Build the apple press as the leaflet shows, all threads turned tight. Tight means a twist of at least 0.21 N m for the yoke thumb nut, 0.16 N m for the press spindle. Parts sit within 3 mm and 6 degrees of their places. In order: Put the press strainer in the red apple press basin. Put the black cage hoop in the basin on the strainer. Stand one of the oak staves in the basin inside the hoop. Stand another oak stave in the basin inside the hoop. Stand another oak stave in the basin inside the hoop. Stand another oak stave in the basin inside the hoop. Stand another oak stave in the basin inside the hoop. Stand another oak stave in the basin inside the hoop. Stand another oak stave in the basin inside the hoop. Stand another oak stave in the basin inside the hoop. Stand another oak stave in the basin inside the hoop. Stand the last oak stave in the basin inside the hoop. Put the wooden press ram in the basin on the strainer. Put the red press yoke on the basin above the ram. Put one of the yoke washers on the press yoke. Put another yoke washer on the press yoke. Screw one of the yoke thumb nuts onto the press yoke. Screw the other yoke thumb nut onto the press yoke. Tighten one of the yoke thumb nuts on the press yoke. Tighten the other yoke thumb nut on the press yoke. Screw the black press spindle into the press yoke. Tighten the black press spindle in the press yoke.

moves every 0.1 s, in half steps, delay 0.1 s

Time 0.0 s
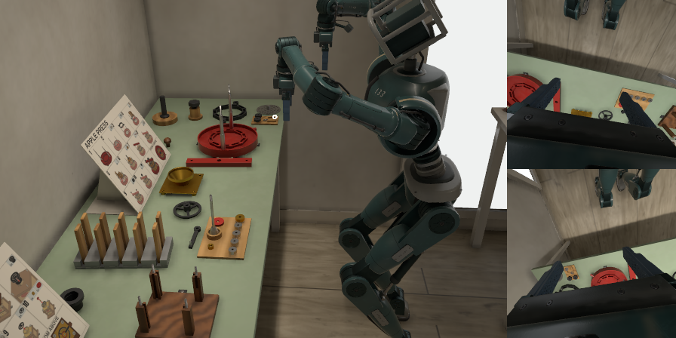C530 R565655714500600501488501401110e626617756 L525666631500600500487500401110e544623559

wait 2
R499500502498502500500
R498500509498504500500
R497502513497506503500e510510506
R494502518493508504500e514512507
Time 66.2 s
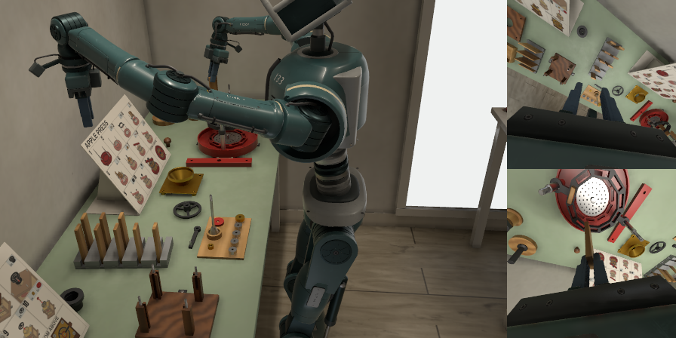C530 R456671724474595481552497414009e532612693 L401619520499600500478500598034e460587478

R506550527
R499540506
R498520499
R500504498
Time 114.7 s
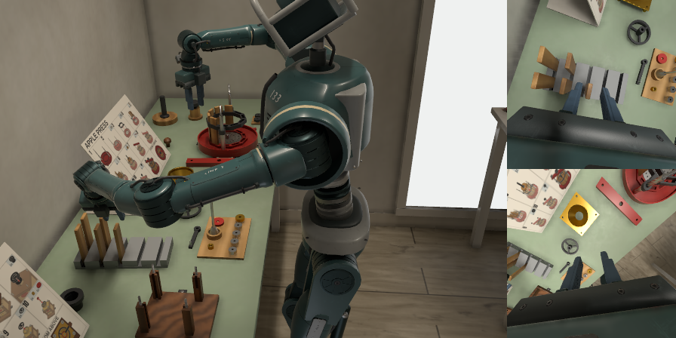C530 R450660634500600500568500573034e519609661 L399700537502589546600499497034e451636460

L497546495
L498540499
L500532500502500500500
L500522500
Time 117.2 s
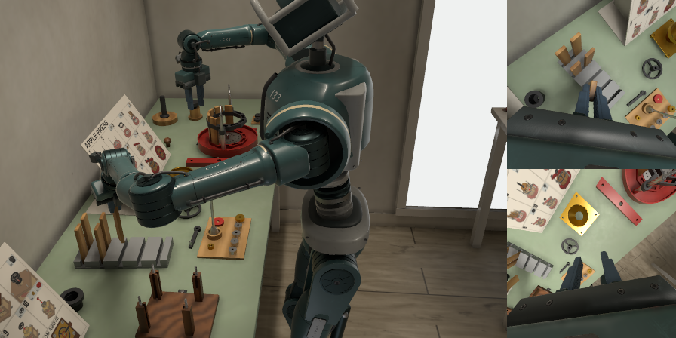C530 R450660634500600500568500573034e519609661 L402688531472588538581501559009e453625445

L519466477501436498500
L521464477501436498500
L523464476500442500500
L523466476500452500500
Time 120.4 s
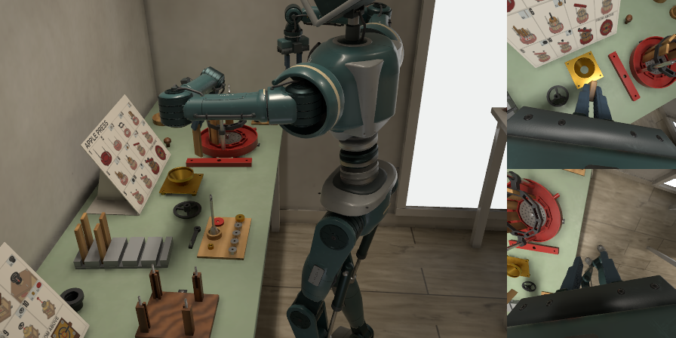C530 R538660712500600500595500532034e609609702 L450677634467588533571500570009e451619538

B518467447
B517471453
B514476460
B511482470
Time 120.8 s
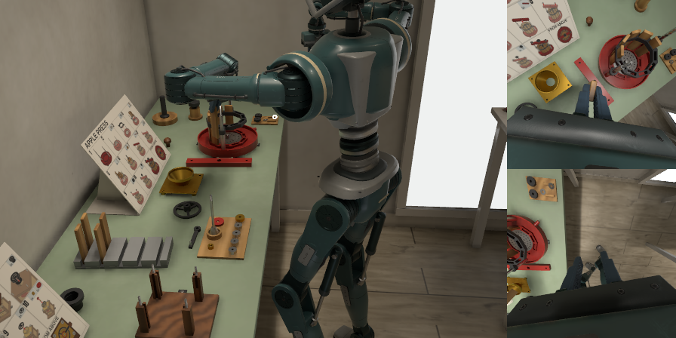C530 R563660733500600500599500516034e635609712 L463677670473588538582501557009e449619580

B507489482
hold
hold
hold
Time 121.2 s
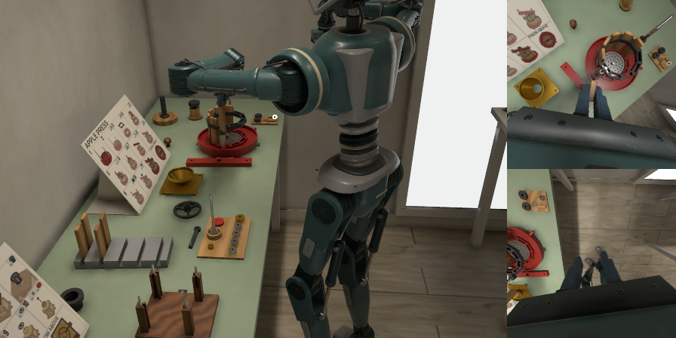C530 R569660736500600500599500513034e640609713 L467677677474588539584501555009e449619588

hold
hold
hold
hold
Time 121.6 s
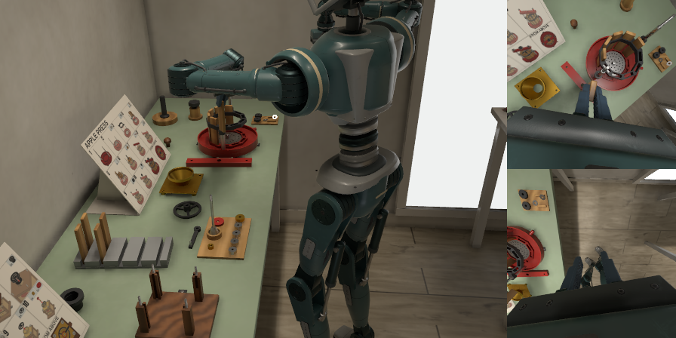C530 R568660736500600500599500513034e639609713 L467677676474588539584500555009e449619587

L500472500500494500500
L499442502500486500500
L498418506500476500500
L496404512500468500500
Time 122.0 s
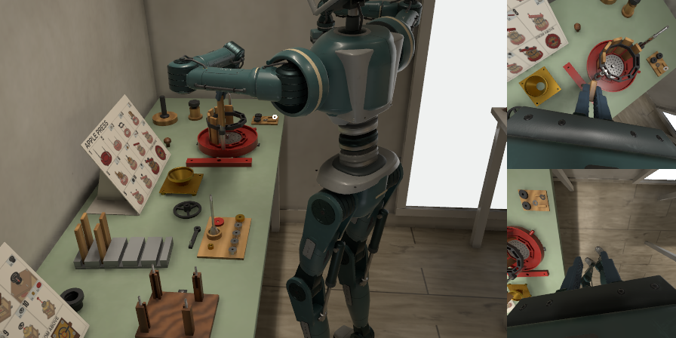C530 R568660736500600500599500513034e639609713 L466669677471588537580500561009e449616588

L498398526500462500500
L497406543500458500500
L496432568500456500500
L497466586500456500500
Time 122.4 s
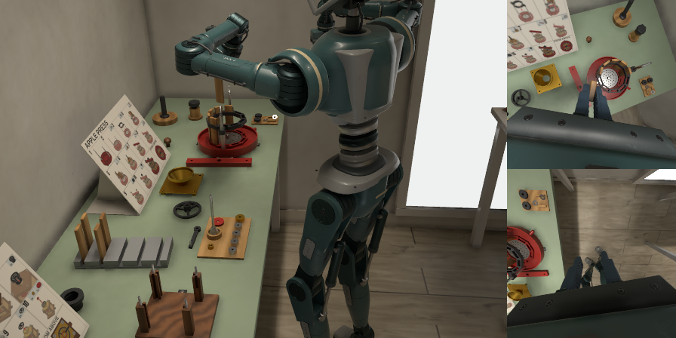C530 R568660736500600500599500513034e639609713 L466648684462588528559500581009e454606598

L498520582502456501500
L497566566502456501500
L496596542502460501500
L497608523502464501500
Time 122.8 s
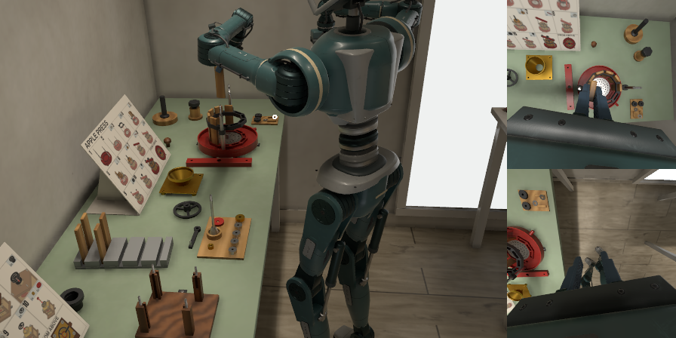C530 R568660736500600500599500513034e639609713 L465655699456589513530500596009e468607617

L498604509502474501500
L499592502500482500500
L498572499
L500550500
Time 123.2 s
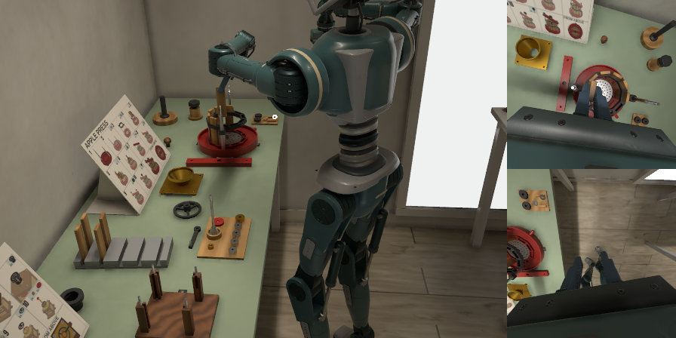C530 R568660736500600500599500513034e639609713 L465675701454588505512500599009e475618624

L500526500
hold
hold
hold
hold
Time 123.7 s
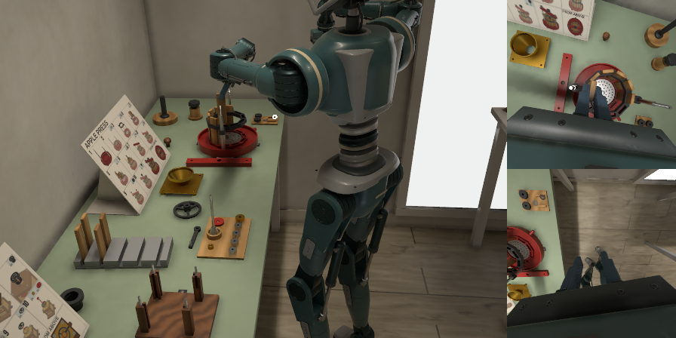C530 R568660736500600500599500513034e639609713 L465680701454588506512500599009e475622625

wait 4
L500504500
L501508498
L503510500502498501500
L503510500
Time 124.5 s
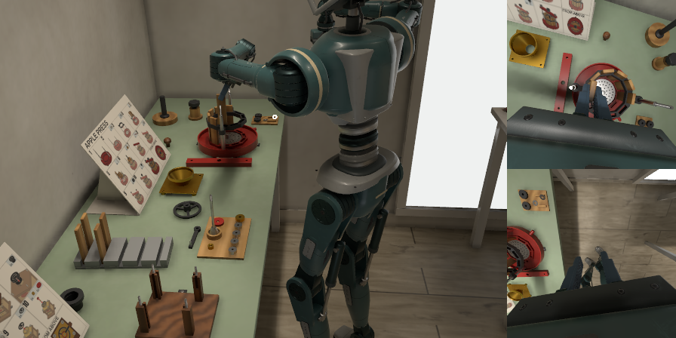C530 R568660736500600500599500513034e639609713 L465681701454588506512500599009e475622625

L503512500
L500512500
L500512500
L500510500
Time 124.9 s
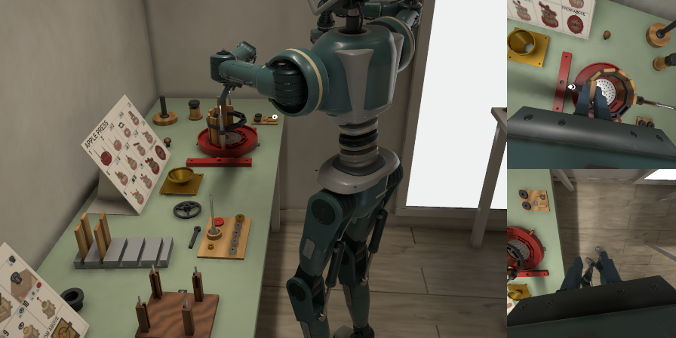C530 R568660736500600500599500513034e639609713 L465684701453588506511500599009e476624625

L500506500
hold
hold
L500522500
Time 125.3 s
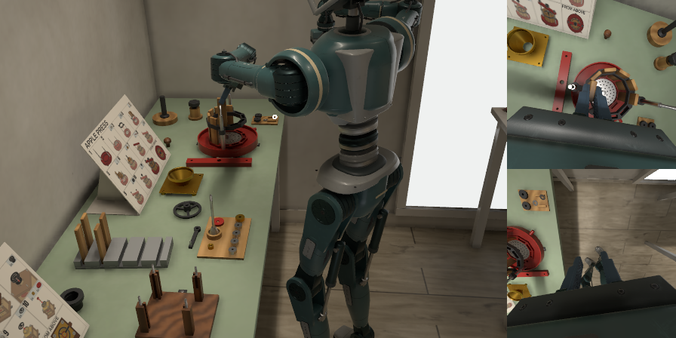C530 R568660736500600500599500513034e639609713 L465685701453588506511500599009e476624625

L500544500501502498500
L500554500
L498552499
L501552498
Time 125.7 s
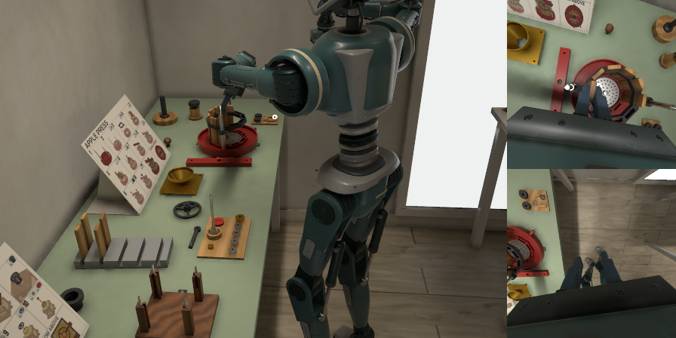C530 R568660736500600500599500513034e639609713 L465693701454589507512499599009e477628625

L501550498
L502540501
L500528500
L500520500
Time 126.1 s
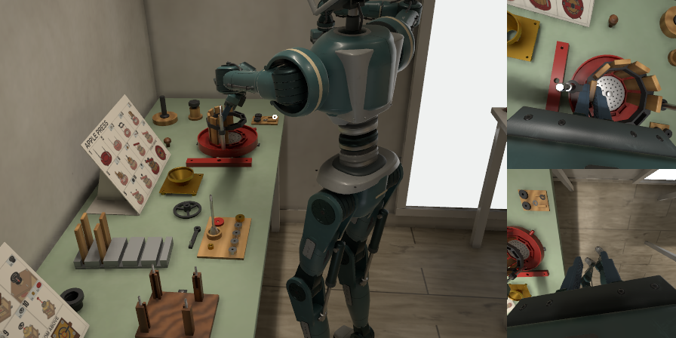C530 R568660736500600500599500513034e639609713 L466704701454588507512499599009e480634625

L500518500
L500516500
L500514500
L500508500
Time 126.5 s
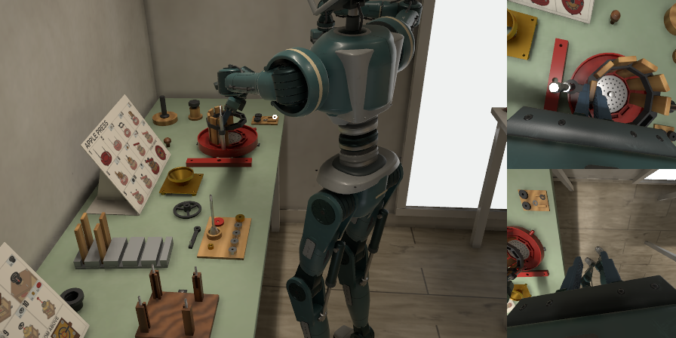C530 R568660736500600500599500513034e639609713 L465707701454589507512499599009e481636626

hold
hold
L500502500498500499525
hold
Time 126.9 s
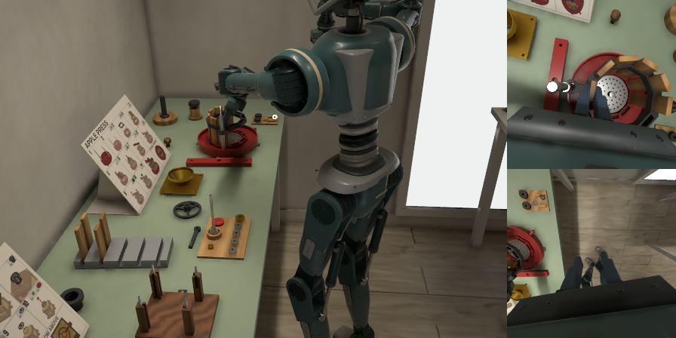C530 R568660736500600500599500513034e639609713 L466707701454588506512499599010e481636626

hold
L500500500
hold
hold
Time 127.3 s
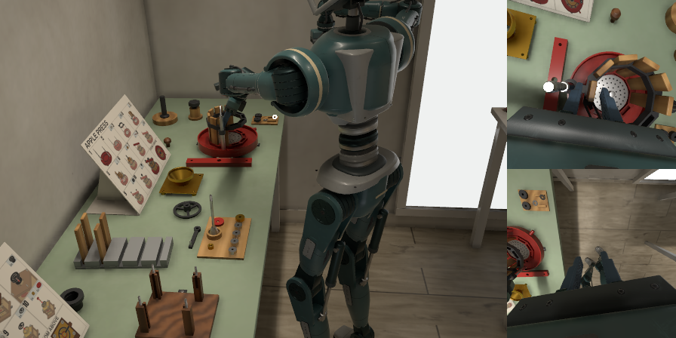C530 R568660736500600500599500513034e639609713 L466708701454589506512499599034e481636626

L500484497
L500456497
L497424498501496498500
L500402497501488496500
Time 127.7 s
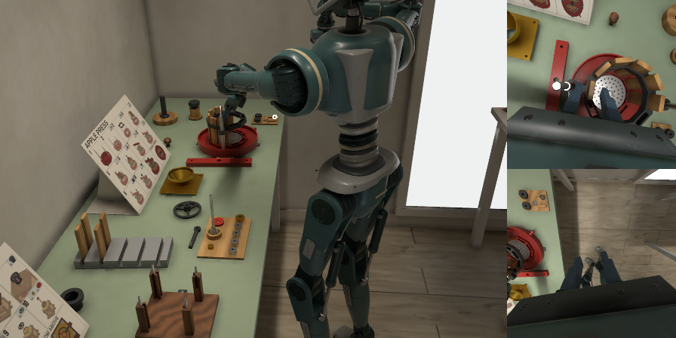C530 R568660736500600500599500513034e639609713 L466702701454589506512499599033e480634626

L499390492499482492500
L496388482499480489500
L480404460499478489500
L463432429500476487500e437458444
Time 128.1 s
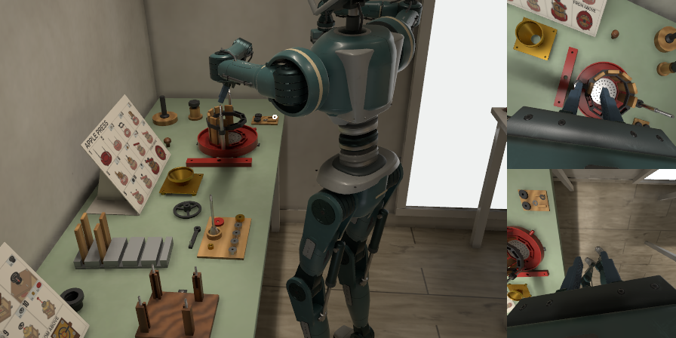C530 R568660736500600500599500513034e639609713 L465679698459591501499499600034e475623624

L453466406501472488500
L446494396503472487500
L446510393501470486500
L446516393502470484500
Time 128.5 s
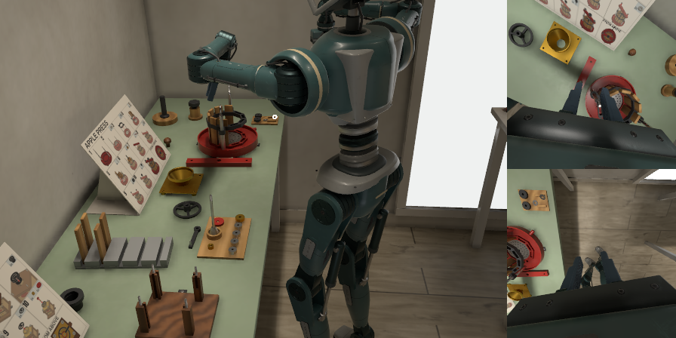C530 R568660736500600500599500513034e639609713 L453673675470595494476499597034e457618604

L447516394504468485500
L447516394504468485500
L448514397505468484500
L448516397507466485500
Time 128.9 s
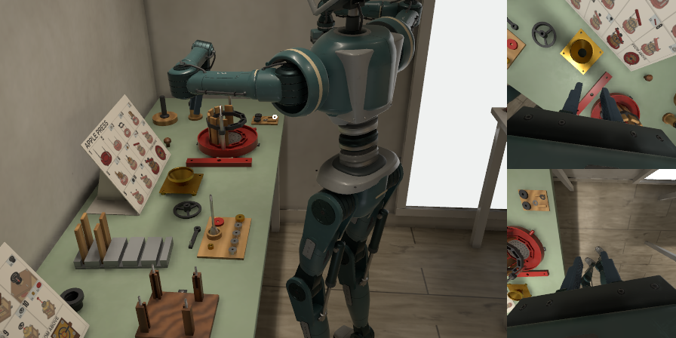C530 R568660736500600500599500513034e639609713 L442676653483598492454499589034e448621582

L448514397508466486500
L448514397508466486500
L447512399510466487500
L447514399510466487500
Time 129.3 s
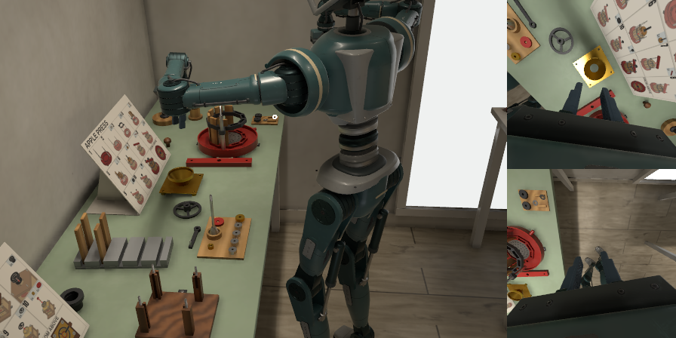C530 R568660736500600500599500513034e639609713 L430679631494600496433499574034e446623559

L445512400511466489500
L445512400511466489500
L445512400512468491500
L445512400512468491500
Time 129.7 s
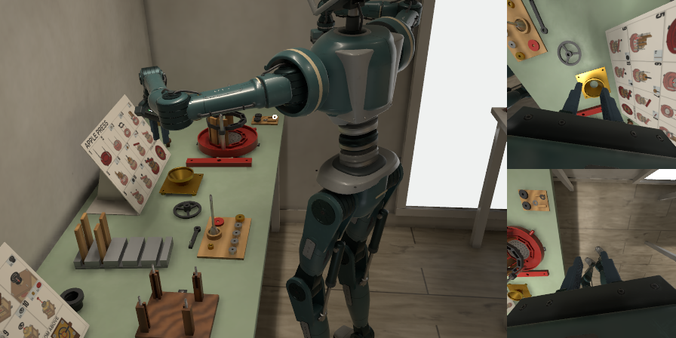C530 R568660736500600500599500513034e639609713 L420681612502600503418500558034e449623543

L445512400513468493500
L444512402513468493500
L444512402514470495500
L443512401512472497500
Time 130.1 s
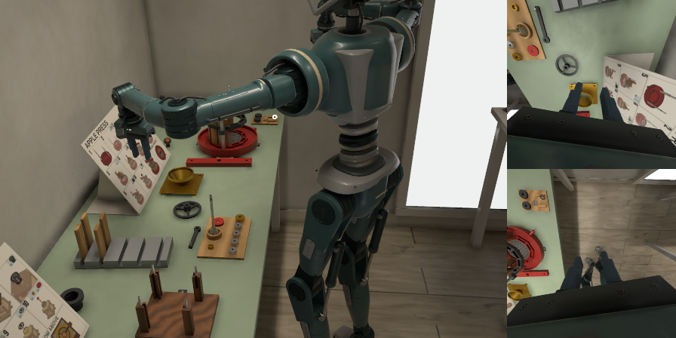C530 R568660736500600500599500513034e639609713 L408684590506599514407500537034e454622528

L443512401512472497500
L443512401512474497500
L443514401512476497500
L441516402511476499500
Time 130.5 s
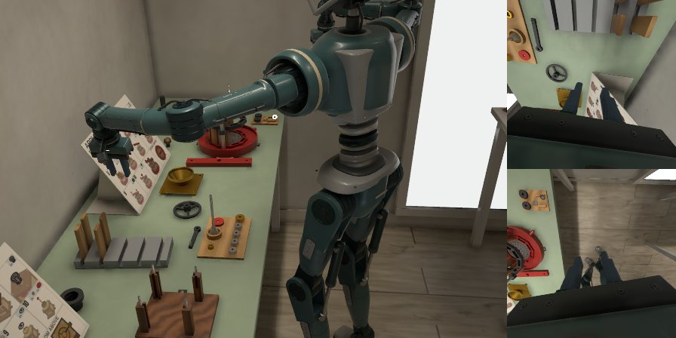C530 R568660736500600500599500513034e639609713 L396686569504597524402500517034e459620521

L447530414508480499500
L460548434506484499500
L474558458504488501500
L489554481
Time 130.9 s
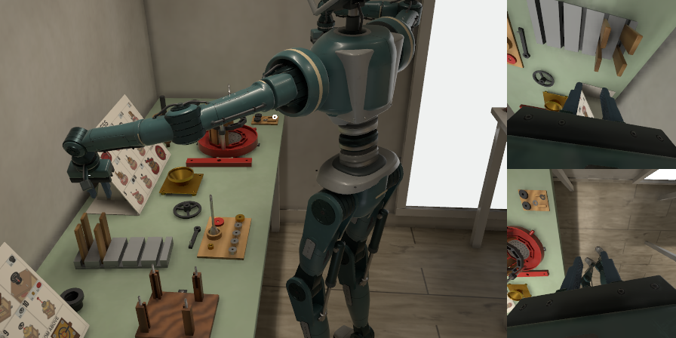C530 R568660736500600500599500513034e639609713 L386694552502595531400501503034e458623523

L498538496e492508514
L500518500
hold
hold
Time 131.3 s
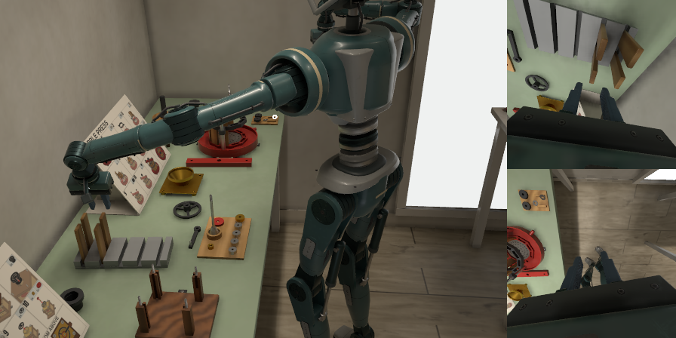C530 R568660736500600500599500513034e639609713 L385701551500595532400500502034e456626526

hold
hold
L500520500498500499500
L498538499
L498544499498500499500
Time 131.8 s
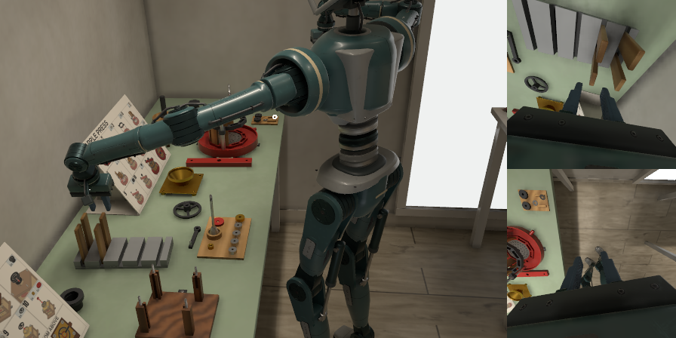C530 R569660736500600500599500513034e639609713 L385703551501595531400500502034e456626527

L498538499
L500530500
L500520500
L500510500
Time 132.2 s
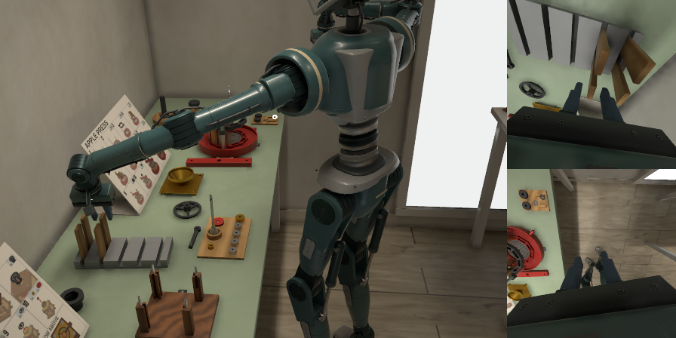C530 R568660736500600500599500513034e639609713 L385711550501595530400501502034e454631531

hold
hold
L500500500500500500466
hold
hold
